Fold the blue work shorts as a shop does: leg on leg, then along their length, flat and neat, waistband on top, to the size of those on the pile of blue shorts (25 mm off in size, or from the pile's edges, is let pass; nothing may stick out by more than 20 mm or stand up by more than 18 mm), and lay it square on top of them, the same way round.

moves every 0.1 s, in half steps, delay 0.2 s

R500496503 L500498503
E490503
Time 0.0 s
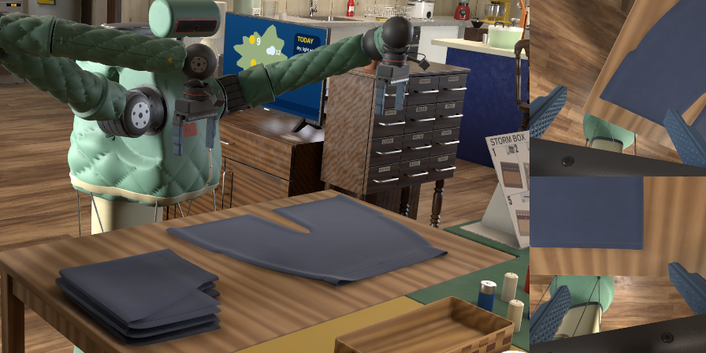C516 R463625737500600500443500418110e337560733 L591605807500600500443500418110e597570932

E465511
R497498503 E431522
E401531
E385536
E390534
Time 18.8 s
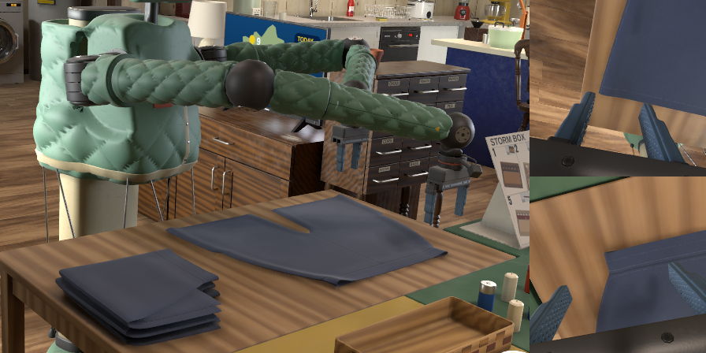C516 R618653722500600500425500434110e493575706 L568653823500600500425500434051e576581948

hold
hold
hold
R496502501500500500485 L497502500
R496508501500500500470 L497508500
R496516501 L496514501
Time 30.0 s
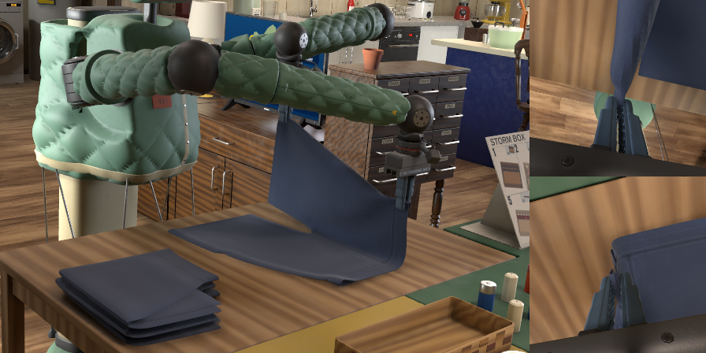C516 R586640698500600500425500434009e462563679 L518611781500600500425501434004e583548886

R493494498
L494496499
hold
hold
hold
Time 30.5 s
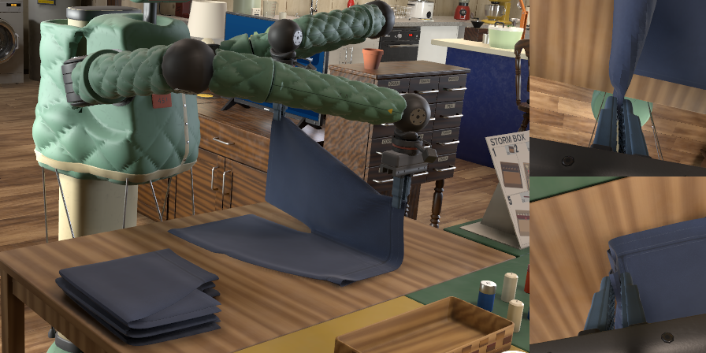C516 R585640697500600500425500434009e460563678 L515610778500600500425501434004e583547883

hold
hold
R498496501 L497498502
hold
hold
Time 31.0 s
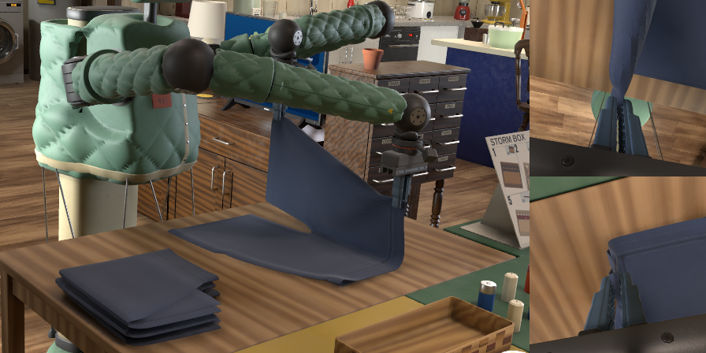C516 R585640697499600500425500434009e460563678 L515610778500600500425501434004e583547883

hold
hold
hold
hold
hold
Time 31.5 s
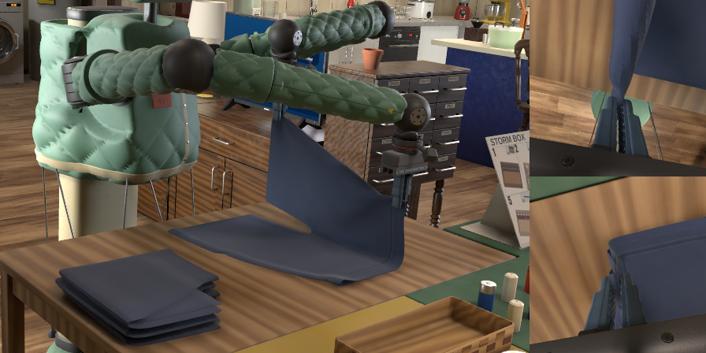C516 R585640697499600500425500434009e461563679 L515610779500600500425501434004e583547883

hold
L497496500
R496496498500500497500 L492494496502500499500
R491496495502500496500 L485494491503500498500
R487496490503500495500 L478496484503500495500
R484498487505500493500e490514490 L474498480505500493500
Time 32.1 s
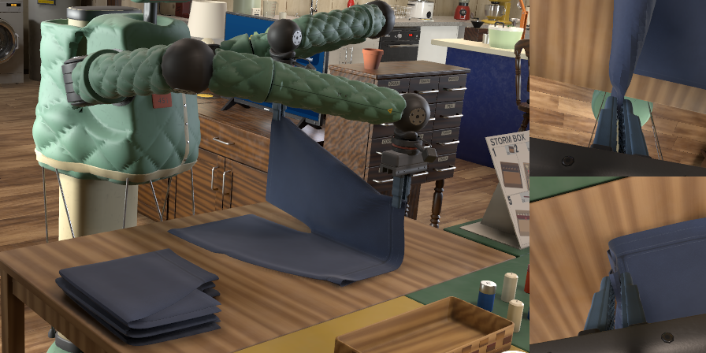C516 R585639697501600500425501434009e460563678 L514610778501600501425501434004e583546882

R482500486507500492500 L471502477507500492500
R482500486508500491500 L466506473508500491500e484484428
R478504482510500490500 L461510470510500490500e479480418
R475506481510500487500 L457514465510500487500e477484409
R473510478512500486500 L453520463510500487500e471488398
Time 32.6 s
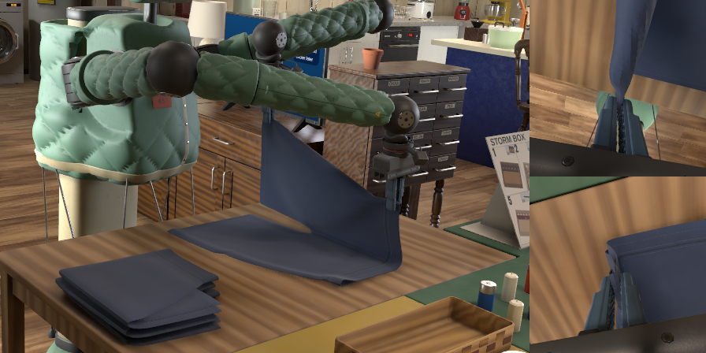C516 R581640693507600506425510435009e453564673 L507611772508599507425510434004e579542869

R473512478513500485500 L452524461512500486500e464490393
R472514481513500485500 L452528461513500485500e460494391
R474514483513500485500 L453530463513500485500e456498392
R476516483513500485497 L454532465513500485500e453502395
R476518483513500485500 L457534468513500485500e452508400
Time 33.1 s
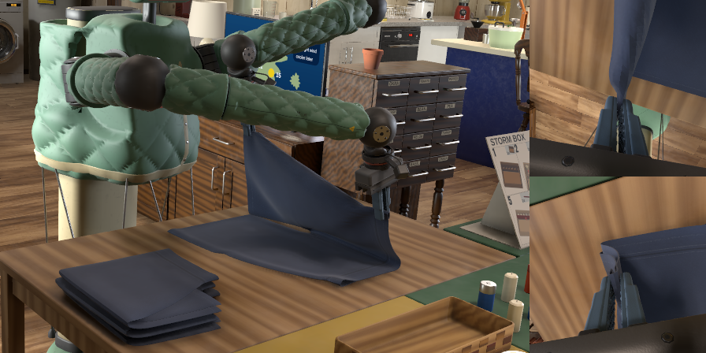C516 R574644687520596518428527437009e439571665 L495618761520596519428528437004e570536842

R476518483513500485500 L458536469513500485500e449512403
R478518482513500485500 L460538468513500485500e445514404
R479518483513500485500 L461540470513502485500
R479520486513500485500 L462540471512502486500
R479520486513500485500 L463540473512500486500
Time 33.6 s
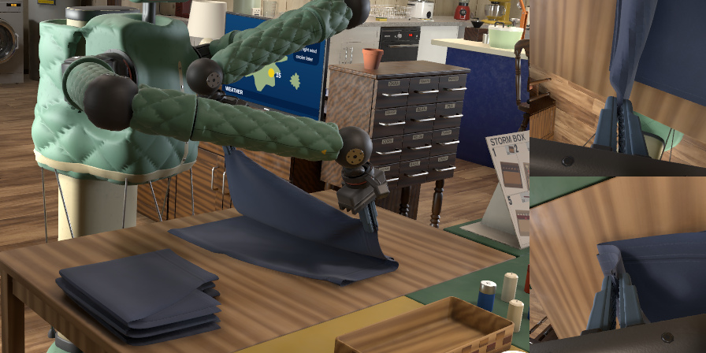C516 R568650682534589529433545441006e425580658 L484629751534589531433546441004e555535815

R482522486513500485500 L465542474513500485500
R483522488515500483500 L466546476512500483500
R482524486515500483500 L466548473512500483500e434534422
R483524488513500485500 L467548475513500485500e432536426
R484522490512500486500 L470546478512500486500
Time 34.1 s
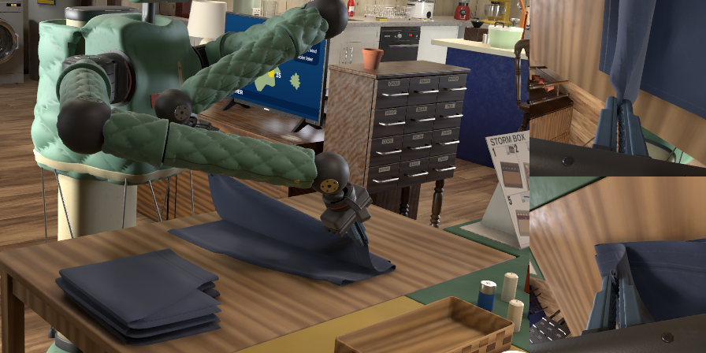C516 R563656677546579540441561448006e413592655 L475641743546579541441562448004e539540793

R487522493509500488500 L474542483508500491500
R489520493505500493500 L479540486503500495500
R492518496e504520502 L483536488
R492514496 L484534490
R492514496 L485528491
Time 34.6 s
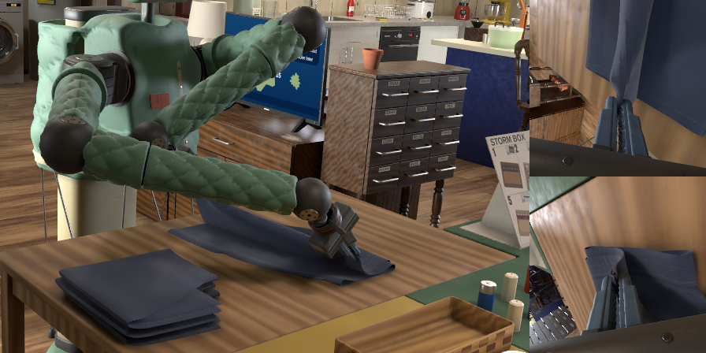C516 R559664674553571547447571453006e405602653 L467655737553570547447571453004e523550777

R492514496 L487524493
R494508499 L491518495
R497504500 L493514498
L497506502
R500496503
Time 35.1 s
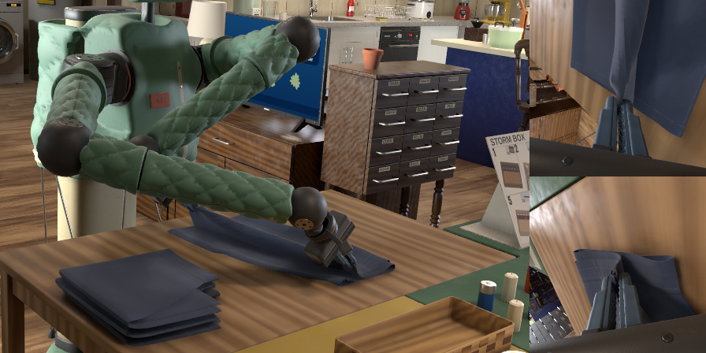C516 R557668672553571547447571453006e404604653 L464662734553571547447571453004e520555774

L500496503
hold
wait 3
R501496504
hold
hold
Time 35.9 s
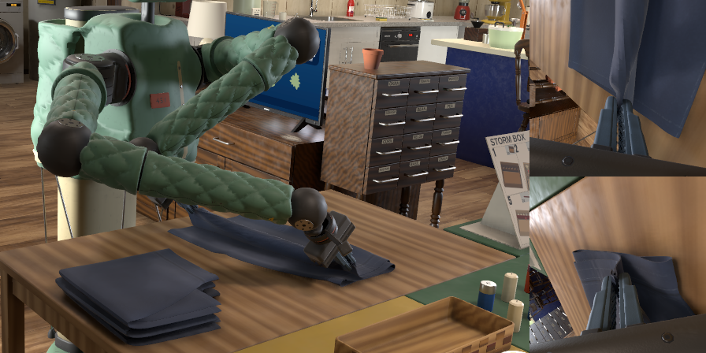C516 R557668672553571547447571453006e404604653 L464662734553571547447571453004e520555774

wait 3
R504492505 L505492509
R506490508 L510484513
R510486513 L516476518
R511482514 L520472522
R515478516 L525466526e522480521
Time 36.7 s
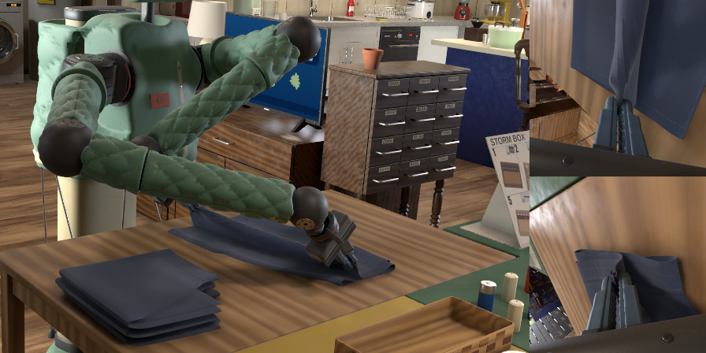C516 R558667673553571547447571453006e405604654 L466660736553571546447571453004e523553776

R516478518 L531460529e524474527
R520474520 L536452536502500499500
R522470521e529494505 L541446539
R523466523e532490505 L541442539
R524466524 L542442541e535460548
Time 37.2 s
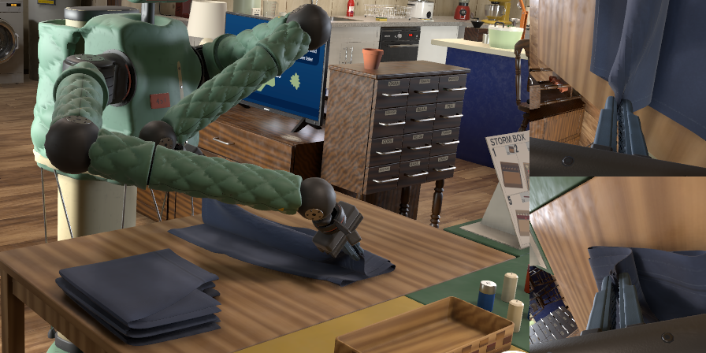C516 R563662677553571547447571453006e409601654 L474650743553571547447571454004e531544785

R521470524 L542444541e511434550
R522466521 L541442539e505426552
R520464522 L541440539e504430553
R523468523 L542442541e495426555
R524470524 L542442541e500436556
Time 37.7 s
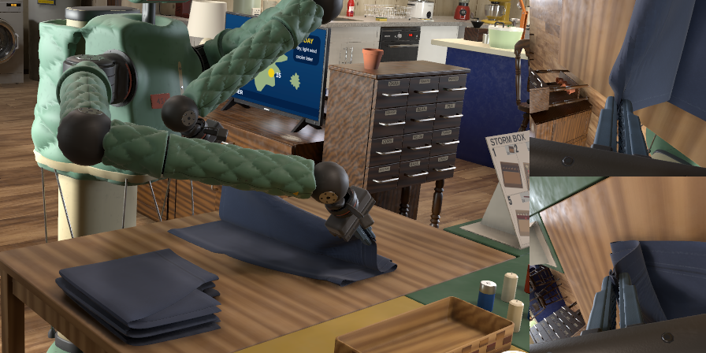C516 R568655682553571547447571453006e414597655 L485637752553571547447571453004e534529797

R524466524 L542440541e517454560
R523468523 L542446541e528472559
R523472523 L542448538e530478558
R520472520 L540454538e529484553
R519476518 L534462534e524488547
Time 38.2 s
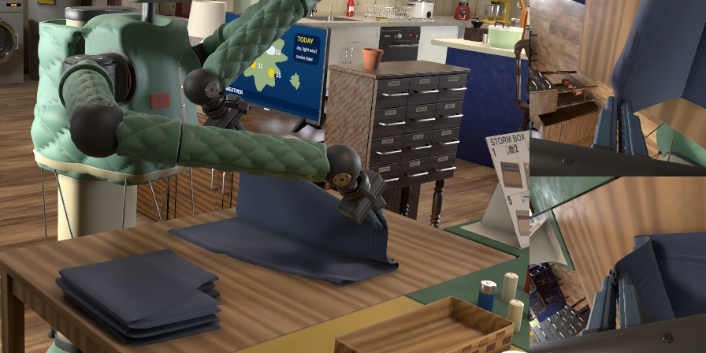C516 R575647688553571547447570453006e420594656 L496622762553571547447571453004e537512815

R515480516 L529470531e522494538
R512482516 L527476527e520496532
R509486511 L520482522e516500523
R507490509 L515486516e514504514
Le511508504
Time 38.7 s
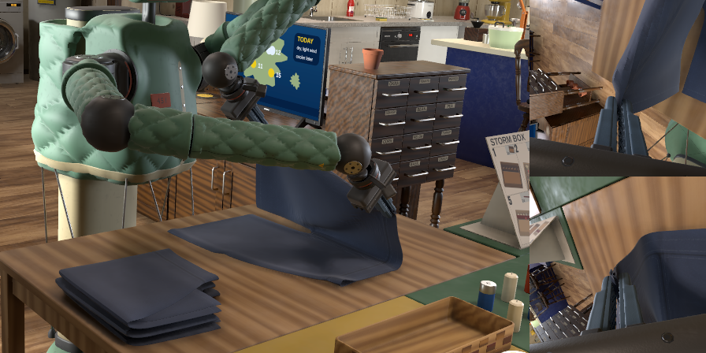C516 R580641692553571547447571453006e425591658 L506613771553571547447571454004e543506830

L501496504
hold
hold
hold
hold
